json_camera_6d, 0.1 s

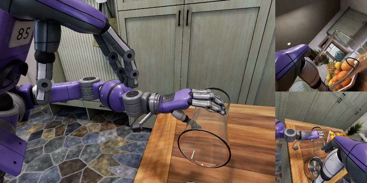R -73 -8 226, 7 90 43, 89 -25 38, 96, tips 15 -12 123, 21 106 124, 4 106 125, -13 107 122. L 193 73 421, 89 46 2, -34 62 71, 81, tips 15 7 125, 21 -90 125, 4 -90 126, -12 -89 122. Camera 441, -7 -90 -42
{"right": {"position": [-0.073, -0.008, 0.226], "rotation": [-0.452, -0.351, 0.820, 0.889, -0.252, 0.382], "gripper": 0.096, "thumb": [0.015, -0.012, 0.123], "index": [0.021, 0.106, 0.124], "middle": [0.004, 0.106, 0.125], "ring": [-0.013, 0.107, 0.122]}, "left": {"position": [0.193, 0.073, 0.421], "rotation": [-0.315, 0.632, -0.708, -0.340, 0.622, 0.706], "gripper": 0.081, "thumb": [0.015, 0.007, 0.125], "index": [0.021, -0.090, 0.125], "middle": [0.004, -0.090, 0.126], "ring": [-0.012, -0.089, 0.122]}}

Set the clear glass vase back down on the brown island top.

{"right": {"position": [-0.073, -0.008, 0.226], "rotation": [-0.452, -0.350, 0.821, 0.889, -0.252, 0.382], "gripper": 0.096, "thumb": [0.015, -0.012, 0.123], "index": [0.021, 0.106, 0.124], "middle": [0.004, 0.106, 0.125], "ring": [-0.013, 0.107, 0.122]}, "left": {"position": [0.196, 0.056, 0.446], "rotation": [-0.309, 0.514, -0.801, -0.384, 0.703, 0.599], "gripper": 0.066, "thumb": [0.013, -0.039, 0.125], "index": [0.021, -0.061, 0.123], "middle": [0.004, -0.076, 0.124], "ring": [-0.012, -0.083, 0.122]}}
